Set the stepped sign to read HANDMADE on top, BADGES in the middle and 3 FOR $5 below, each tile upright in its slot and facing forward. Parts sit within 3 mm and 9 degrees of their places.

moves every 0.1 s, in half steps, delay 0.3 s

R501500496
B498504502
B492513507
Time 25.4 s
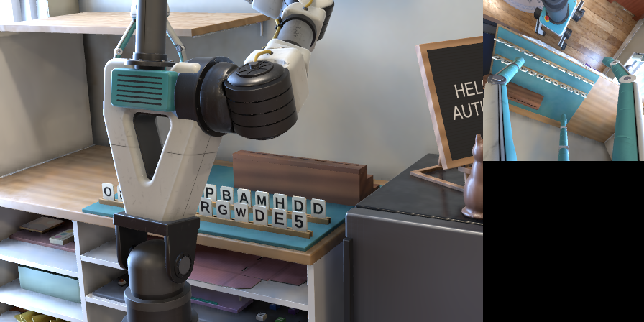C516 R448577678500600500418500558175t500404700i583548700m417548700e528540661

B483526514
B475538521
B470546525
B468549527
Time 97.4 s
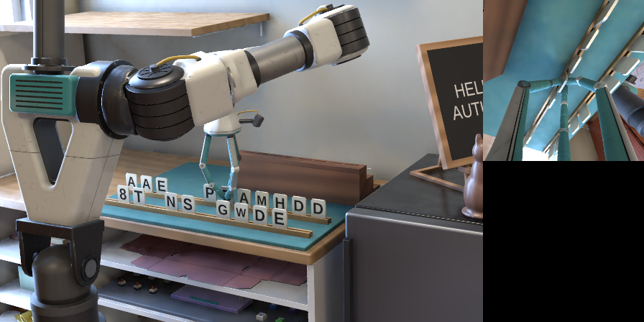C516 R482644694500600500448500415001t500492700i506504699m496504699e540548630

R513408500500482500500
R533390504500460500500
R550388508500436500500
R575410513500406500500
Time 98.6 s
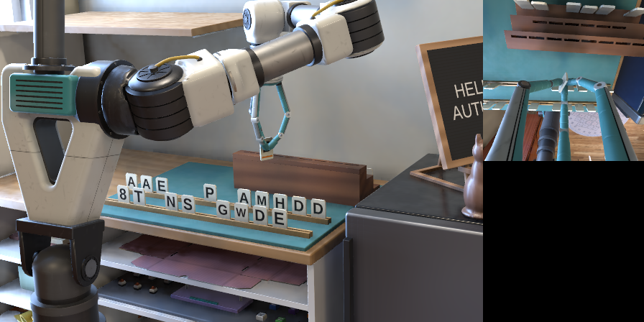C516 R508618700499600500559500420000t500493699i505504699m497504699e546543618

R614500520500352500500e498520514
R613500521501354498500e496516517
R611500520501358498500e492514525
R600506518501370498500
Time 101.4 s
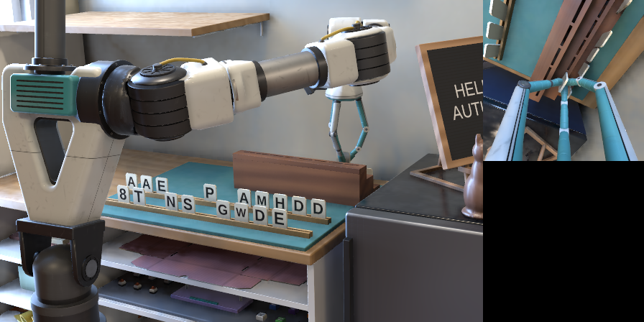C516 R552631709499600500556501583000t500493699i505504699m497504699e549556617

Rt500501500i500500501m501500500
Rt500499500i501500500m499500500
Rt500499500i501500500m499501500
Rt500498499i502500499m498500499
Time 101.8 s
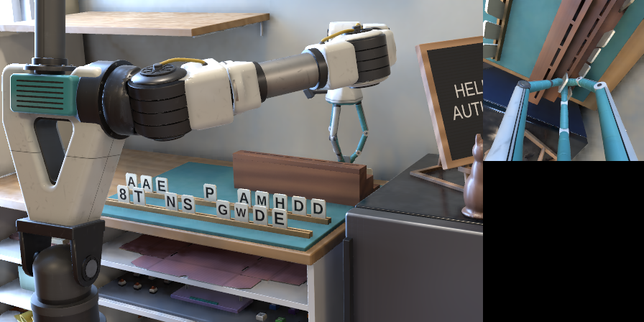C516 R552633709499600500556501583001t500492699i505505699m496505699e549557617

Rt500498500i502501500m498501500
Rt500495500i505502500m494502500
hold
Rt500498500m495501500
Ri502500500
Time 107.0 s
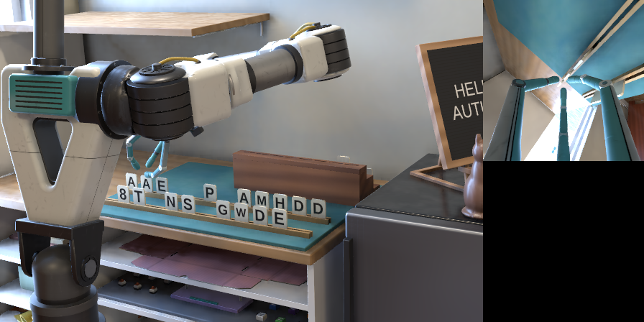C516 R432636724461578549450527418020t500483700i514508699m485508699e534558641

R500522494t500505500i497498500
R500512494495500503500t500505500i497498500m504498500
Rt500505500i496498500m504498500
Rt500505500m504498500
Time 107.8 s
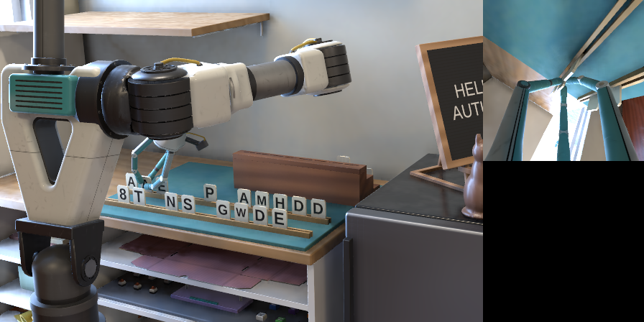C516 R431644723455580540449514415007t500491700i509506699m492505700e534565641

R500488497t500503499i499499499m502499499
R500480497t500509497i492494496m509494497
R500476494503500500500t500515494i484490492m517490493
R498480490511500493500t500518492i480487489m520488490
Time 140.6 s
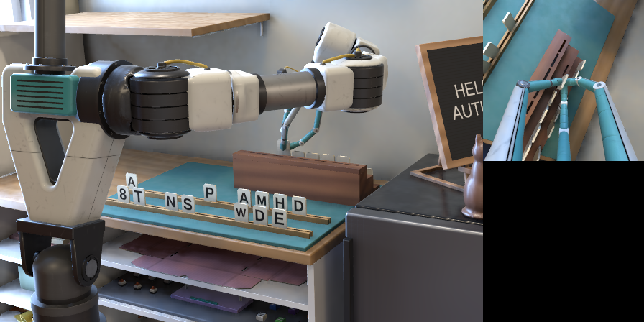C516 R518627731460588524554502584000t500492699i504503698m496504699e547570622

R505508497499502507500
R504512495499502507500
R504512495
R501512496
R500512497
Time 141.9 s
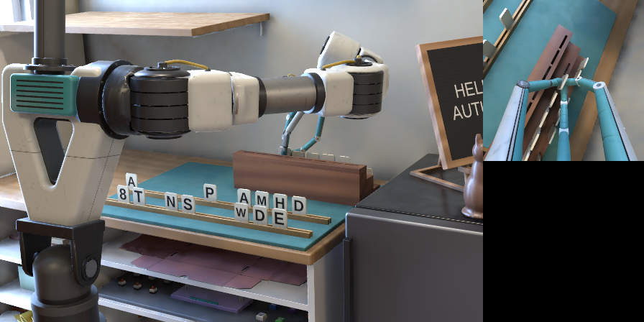C516 R519631731457587524555504584000t500492699i504503698m496503699e547573622

Rt500499500i501501500m499501500
Rt500499500i502501500m499501500
Rt500498500i502501500m498501500
Rt500496500i503501500m497501500
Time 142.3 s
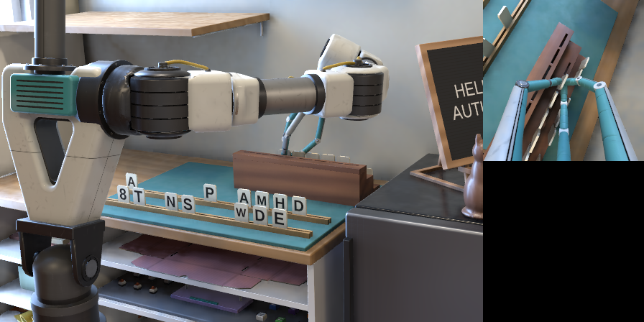C516 R519633731457587524555504584003t500490699i506504699m495504699e547574622

hold
Rt500499500i504502500m496502500
Rm496501500
hold
hold
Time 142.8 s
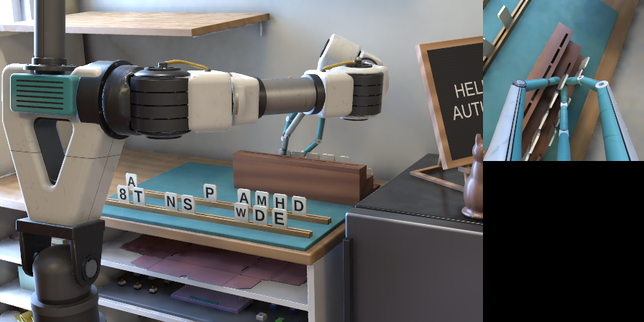C516 R519633731457587524555504584011t500486699i509506699m492506699e547574622

Rt500499500i501500500
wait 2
R501500498
R501490498
R501474498t500498500i502501500m498501500
R498450496m497502500
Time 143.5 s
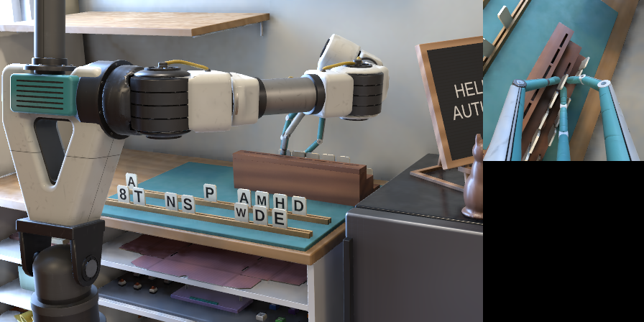C516 R519633731457587524555504584015t500485699i512507699m488507699e547574622

R494428492498500499500e493464515
R478428479498498496500
R460444464495498491500
R431468442492498485500
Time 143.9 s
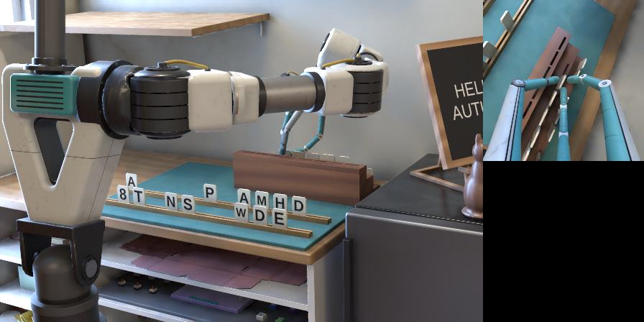C516 R519628731457587524555504584020t500484699i514508699m486508699e547572622

R405484423488498480500
R383492407487498476500
R369494395486496473500e497458500
R361500389485496472500
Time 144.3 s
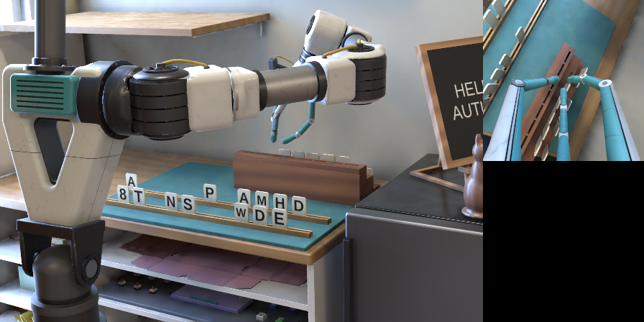C516 R512620725462590521554503584021t500483699i514508699m485509699e548565620

R358506386483496470500
R358522386483496470500
R361542389483496470500e459470570
R375564397483496473500
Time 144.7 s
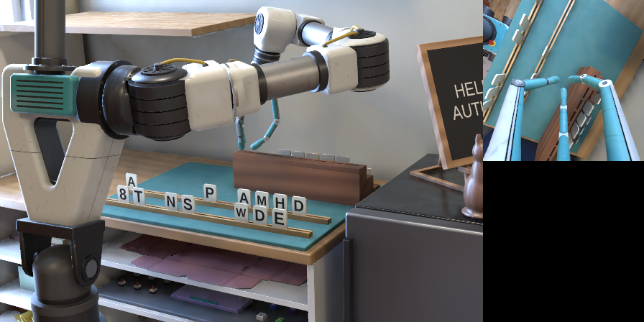C516 R491619708477596514554501584021t500483699i514508699m485509699e549559617

R391578412485498477500
R419572432489498483500
R443556450
R468534470497500495500
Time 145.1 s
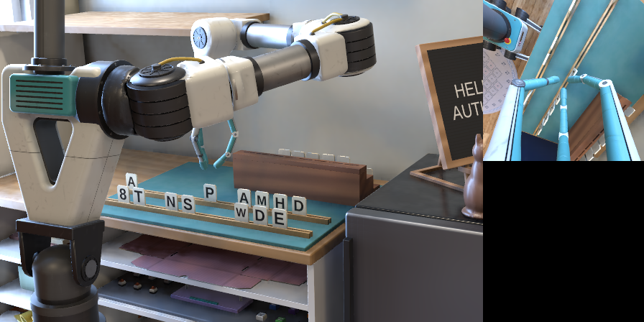C516 R471627690493600505552500585021t500483699i514508699m485509699e544553625

R484518482
R495508493498500499500
hold
R500500497
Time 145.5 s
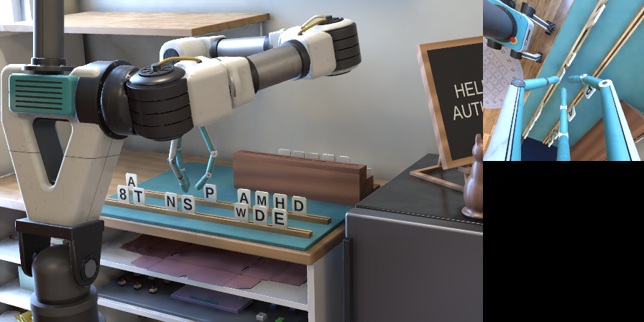C516 R462635683500600501552499586021t500483699i514508699m485509699e538554634

hold
hold
R500514497
R498528496t500502500i499499500m502499500
R500540494t500504500i497498500m504497500
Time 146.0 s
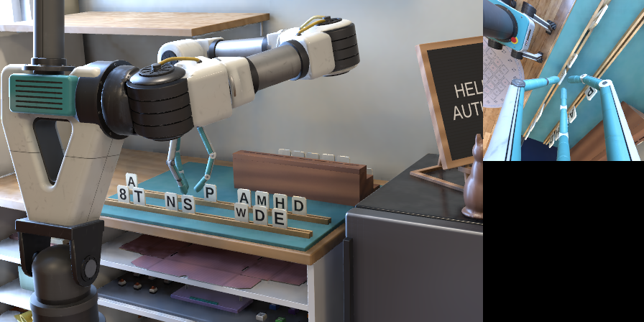C516 R461636682500600500551500586021t500483699i514508699m485509699e538554635

R500542497
R500534497t500504500i497498500m504498500
R498526496t500504500i497498500m504498500
Ri497498500m504498500
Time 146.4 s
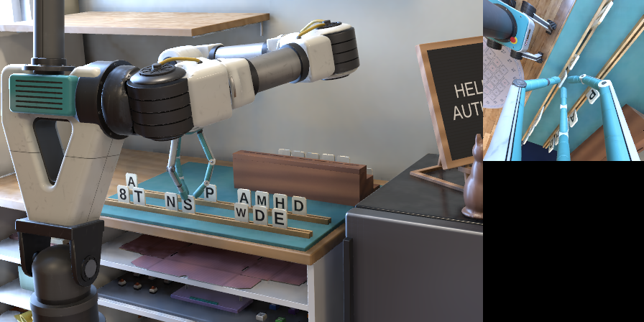C516 R461640682500600500551500586015t500486699i512507699m488507699e538556636

Rt500504500i497498500m504498500
R501502496t500499500i497498500m504497500
Ri501500500m504497500
R501498496m505496500
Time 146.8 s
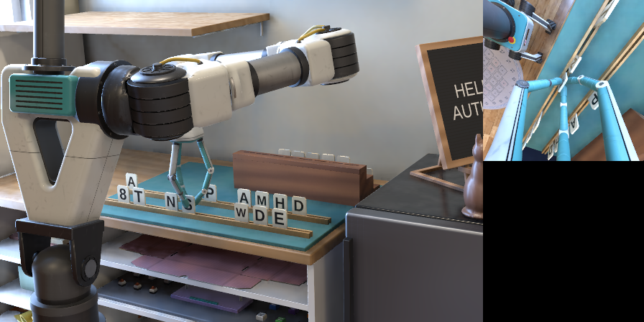C516 R461644682500600500551500586007t500490699i509505699m492505700e537559636

R500492497t500508498i493496497m507495496e497494503
R500478497t500514496i485492494m514492493
R501462498t500518493i480489491m518488489
R504432501500506500500m518488490
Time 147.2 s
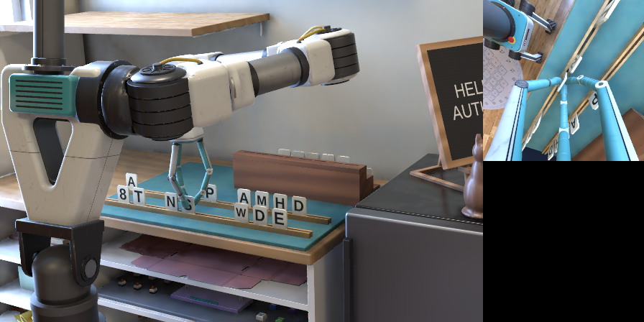C516 R461644682500600500551500586005t500488699i509505699m496503700e538559636

R510404506500516500500t500516494i482489492m518488490
R520384520500538500500
R533380533500564500500e496438486
R548398551500594500500
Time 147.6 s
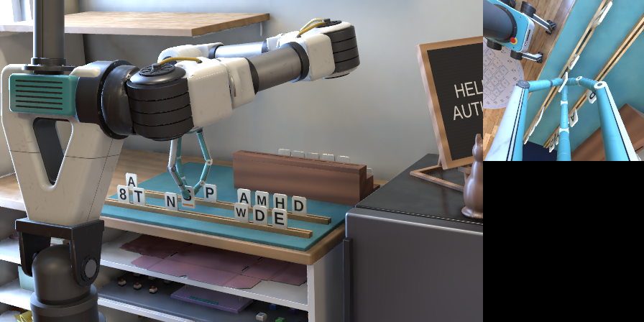C516 R461637682500600500553500585000t500492698i505504698m497504699e538556636

R563424566500618500500
R573456575500636500500
R577478580500644500500e492488506
R578492581500646500500e489488509
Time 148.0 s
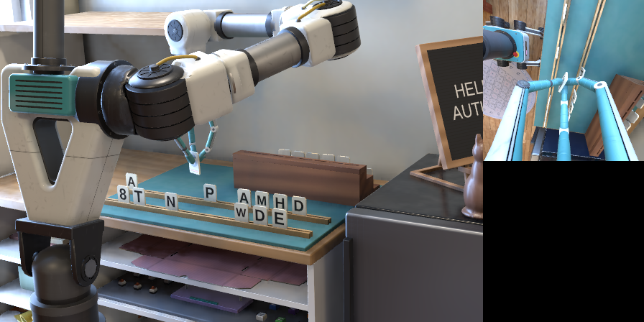C516 R467619688500600500580500560000t500492698i505504698m497504699e538546633

R578498581501648498500
R578498581501648498500
R578500581501648498500
R578500581501648498500
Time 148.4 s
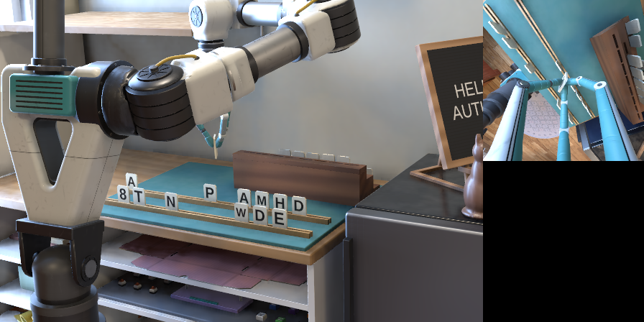C516 R479615701499600499599500484000t500492698i505504698m497504699e537542632

R578502581501648498500
R577500580501648498500e467502540
R575502579501646498500e460504547
R570512572503634497500
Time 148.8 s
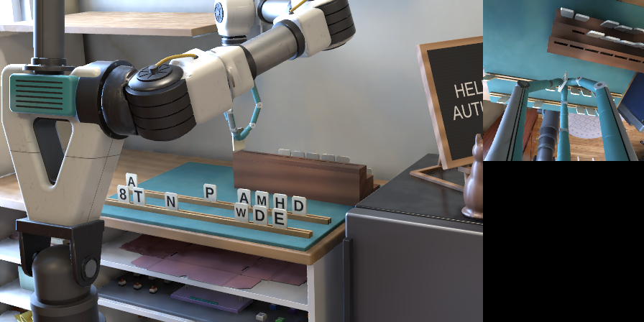C516 R491615715499600499554499416000t500492698i505504698m497504699e535541635

R561526561501616498500
R545548546501588498500
R531562531501560498500
R518560515501534498500
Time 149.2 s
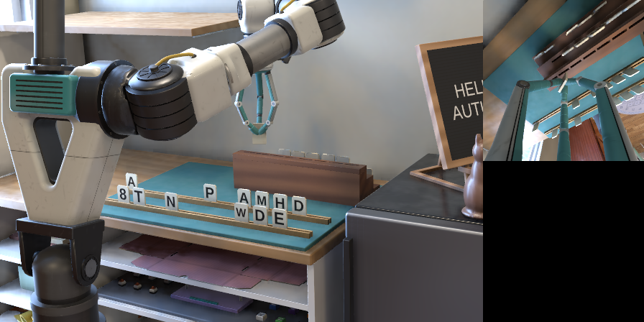C516 R503616728499600499478499402000t500492698i505504698m497504699e530541640

R509546505
R504526498
R500514497
hold
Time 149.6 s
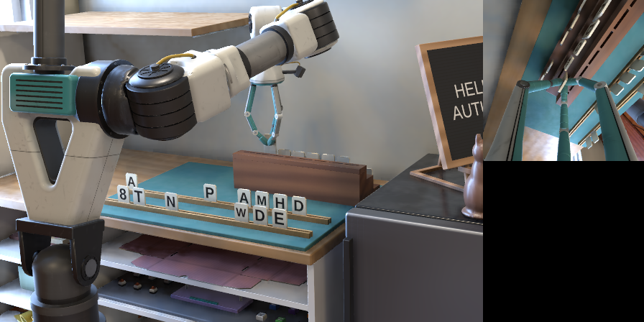C516 R508625734499600499447499415000t500492698i505504698m497504699e528546645

hold
hold
hold
R500500497504502498500
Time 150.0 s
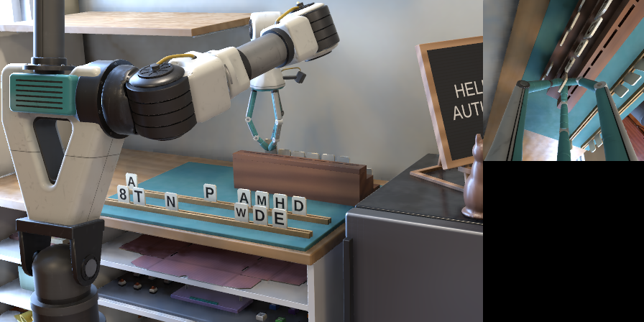C516 R509628734500600500446500416000t500492698i505504698m497504699e528548645

R499502502507504495500
R499504502507504495500
R499508502
R501510498
R503512497
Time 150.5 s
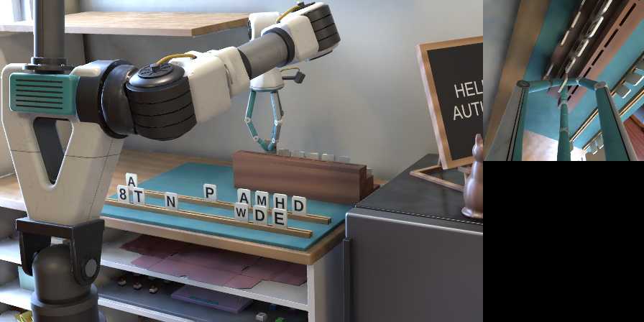C516 R508628735501600502445502417000t500492698i505504698m497504699e528547644

R501512496
R501512496
R500514497
R500514497
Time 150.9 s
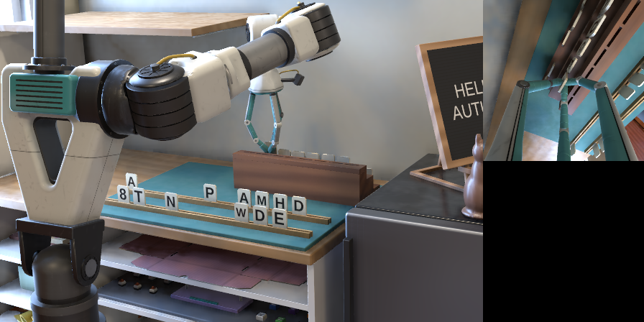C516 R508629735502600503444503417000t500492698i505504698m497504699e528548644

R500514497
R501512496
R500510494t500508497i491494496m509493495
Rt500501500i500500501m500500501
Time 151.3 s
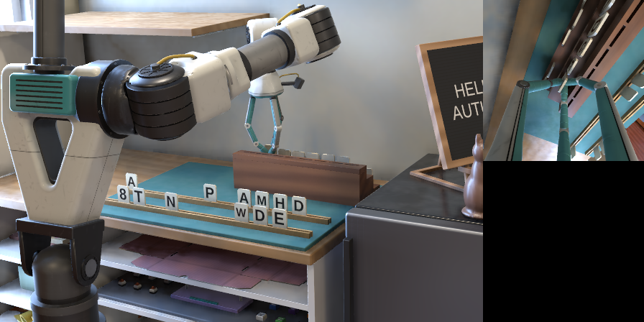C516 R508632735502600503444503417000t500492698i505504698m497504699e528549645

Rt500499500i501500500m499500500
Rt500499500i501501500m499501500
Rt500498499i502500499m499500499
Rt500498500i502501500m498501500
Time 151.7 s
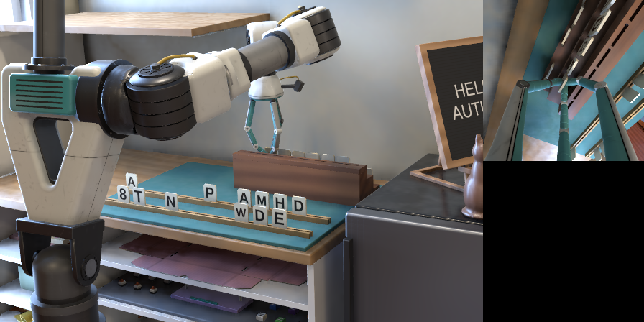C516 R508633735502600503444503417002t500491699i506505699m496505700e529549645

Rt500497500i502501500m497501500
Ri502501500m497501500
Ri503501500m495502500
Rm495501500
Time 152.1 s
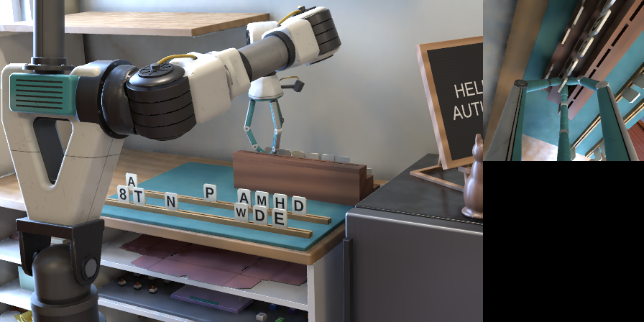C516 R508633735502600503444503417007t500488699i508506698m494506699e529549645

Rt500499501i502501501
hold
hold
hold
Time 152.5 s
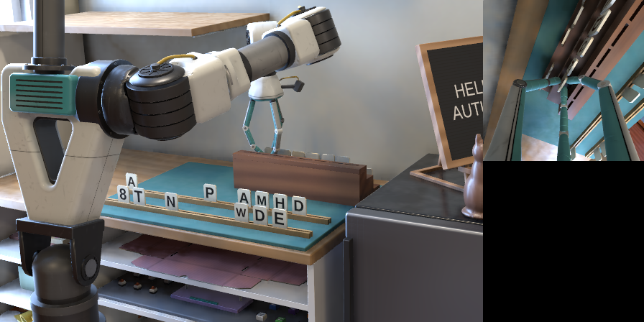C516 R508633735502600503444503417014t500487699i511507699m489507699e529549645

R500498494
R500486494
R500470494t500498500i503501500m497501500
R499444492
R501428483t500498500
R502432463
R505450439
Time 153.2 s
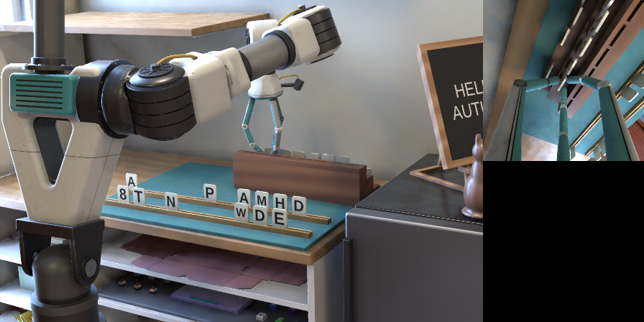C516 R508631735502600503444504417016t500485700i512507699m487507699e529549644

R507474404499498502500e544478438
R509490374499496502500
R511500347497496503500
R511510332497496503500
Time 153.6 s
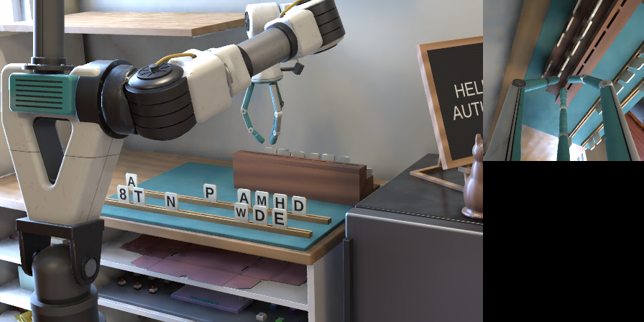C516 R508621731502600503444504417021t500483700i515508699m485508699e531543640

R512530327495496503500
R511550329
R509570346496496502500e546536398
R507578370496496502500e535534415
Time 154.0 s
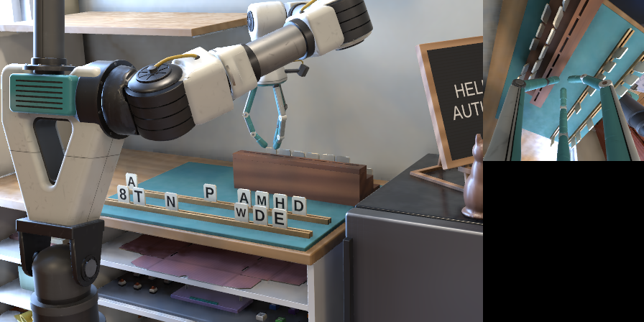C516 R510620709502600503446503416021t500483700i515508699m485508699e543540622

R504568404e522528443
R503550437e514528468
R501530464e506518490
hold
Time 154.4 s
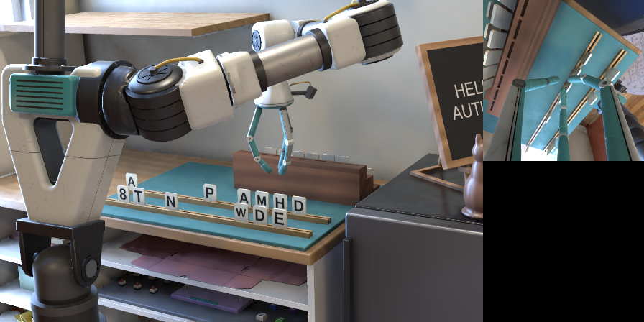C516 R512630684501600502448502415021t500483700i515508699m485508699e552545602

hold
hold
R501514493
R502528491499500502500t500503500i497499500m502499500
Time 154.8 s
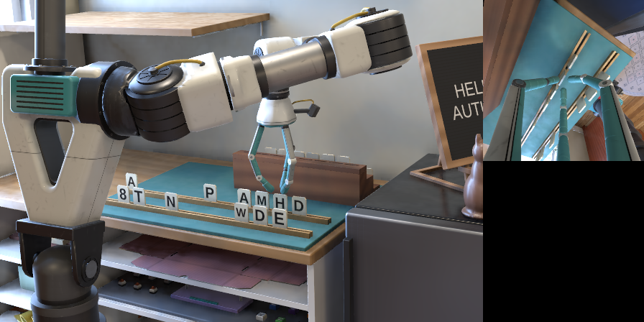C516 R512636676500600501448501414021t500483700i515508699m485508699e554548596

R501540490t500506500i496498500m504498500
R502542494i496498500
R501534496t500506500i496497500m504498500
R501526498t500506500i496497500m504498500
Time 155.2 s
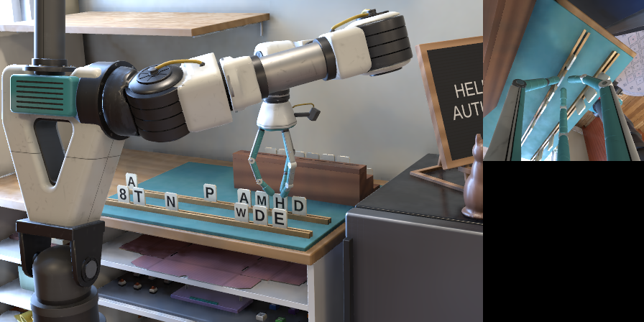C516 R512639675500600500448500414018t500485700i514508699m486508699e554548596

Rt500501499i496498500m504498500
Rt500500499i496498500m504498500
Ri495497500m504497500
Rm504497500
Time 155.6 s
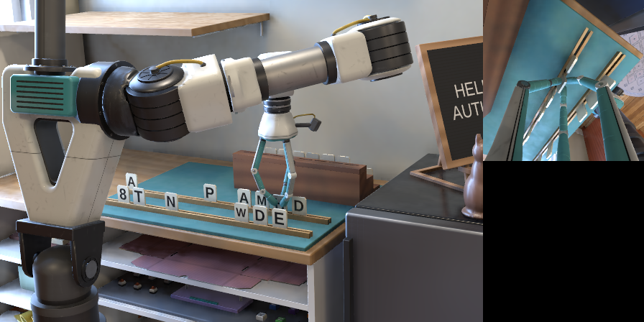C516 R512644675500600500448500414007t500490700i509505700m491505699e554551597

R500498497i496497500m504497500
R500492497t500506498i493495496m507496497
R501480498t500512495i485491492m514492492
R503464497500498500500t500518493i479488488m520488489
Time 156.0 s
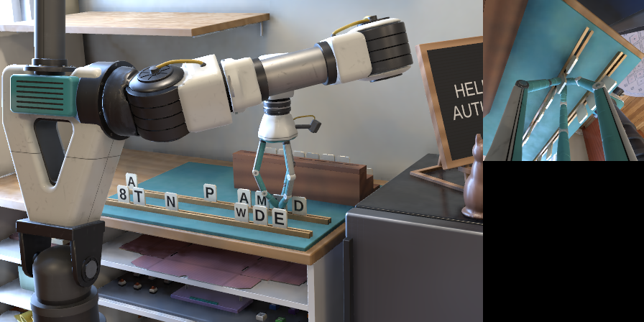C516 R512644675500600500448500414003t500489700i505503700m494503700e554551597

R504434498500492500500
R510406501500482500500i480488490e493464499
R518388507500462500500t500515494
R531386513500438500500
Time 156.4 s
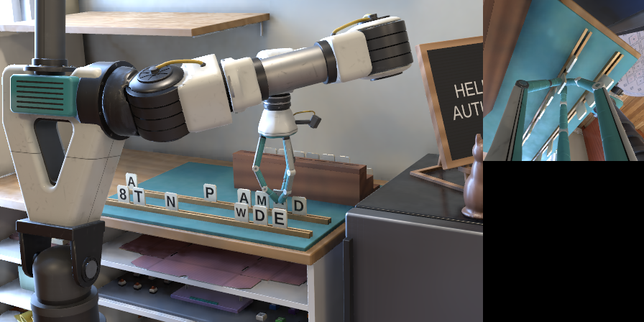C516 R512641675500600500449500414000t500491698i504503699m496503699e554551596

R544406519500408500500
R558432525500384500500
R565462528500366500500e499502517
R568484531500358500500e496510520
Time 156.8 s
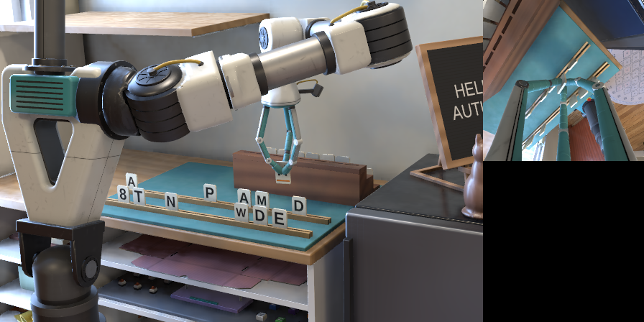C516 R515624676500600500470500405000t500491698i503503699m496503699e554545594

R570494532501354498500e498512524
R570500532501354498500e498514527
R571502531501354498500e497512529
R571502531500354500500
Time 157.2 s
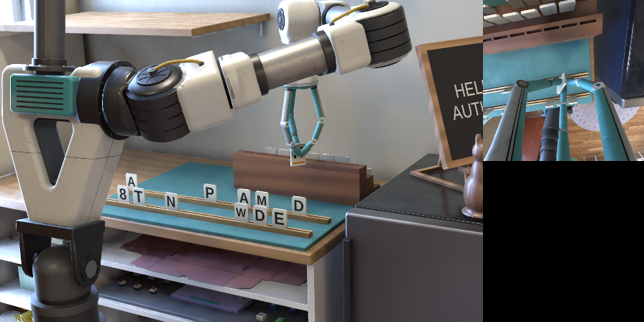C516 R526617681499600500541500409000t500491698i503503699m496503699e553544594

R570500532501352498500
R568500531501352498500
R568500531501352498500
R569500529500356500500e492512540
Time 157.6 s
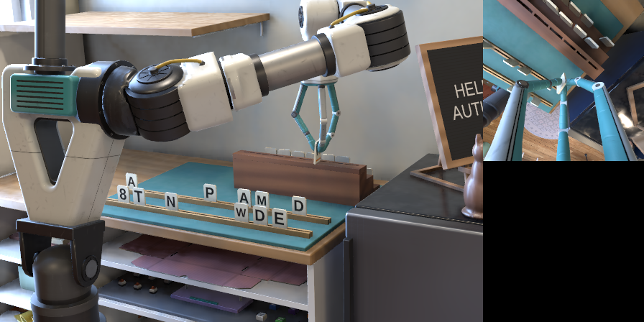C516 R537617687500600499595500468000t500491698i503503699m496503699e553546597

R562500526500370500500e491506539
R553500524500388500500
R538500517501416498500
R526502509501442498500
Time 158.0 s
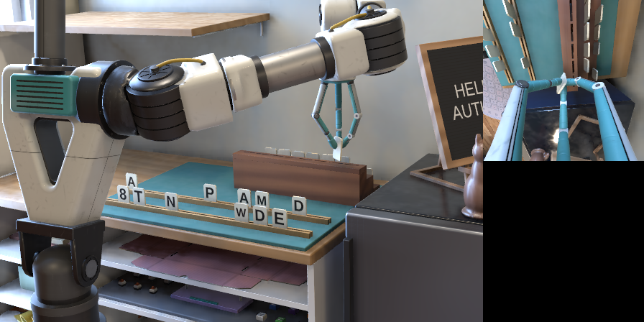C516 R548617693500600500588500547000t500491698i503503699m496503699e553549601

R515508504501466498500
R507512501
R501512498
R500508497
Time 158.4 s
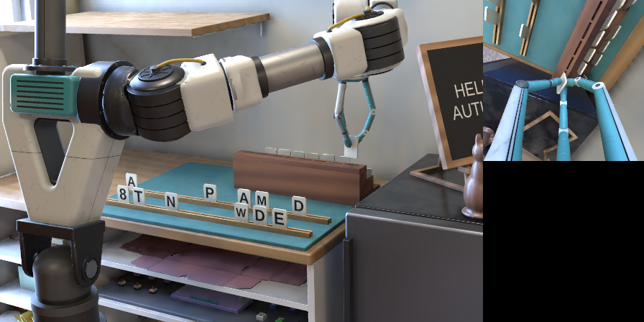C516 R555617696500600500558500581000t500491698i503503699m496503699e552549604

R500504497
hold
hold
hold
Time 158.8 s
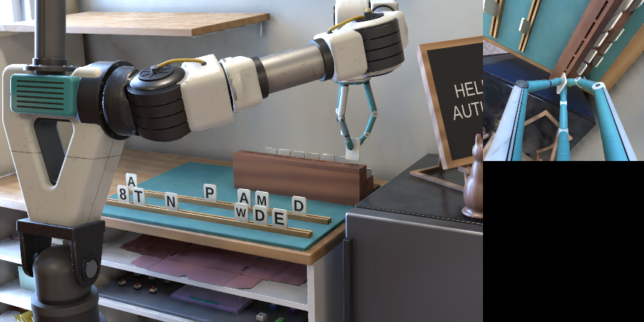C516 R555619696500600500554500584000t500491698i503503699m496503699e552550604

R498502496503500500500
R495502496505498497500
R493504496509498495500
R493502496511498493500
R494504498511498493500
R497508497
